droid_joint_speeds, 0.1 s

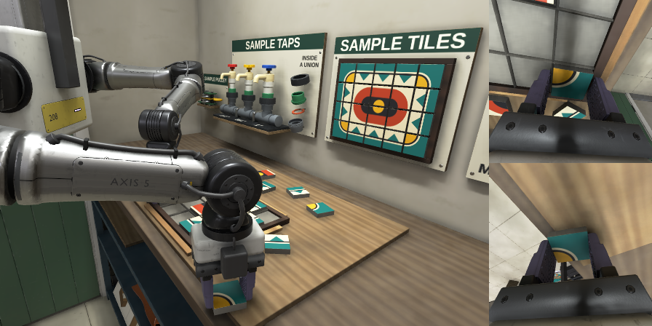R joints 82 63 -93 81 88 -79 -86, 548 -480 34, 0 0 -100, 97 26 0, 47. L joints 91 -8 -106 92 91 -74 44, 385 -160 41, 0 0 -100, -83 -56 0, 54. Torso joints 244. Base. Camera 556 -833 352, 4 95 -32, 100 -3 2

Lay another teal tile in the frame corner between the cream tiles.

[0.12, 0.03, 0.08, 0.10, 0.01, -0.16, 0.20, 0.59, 0.09, 0.08, 0.09, 0.08, 0.07, -0.07, -0.03, 0.43, 0.000, 0.000, 0.000, 0.00]
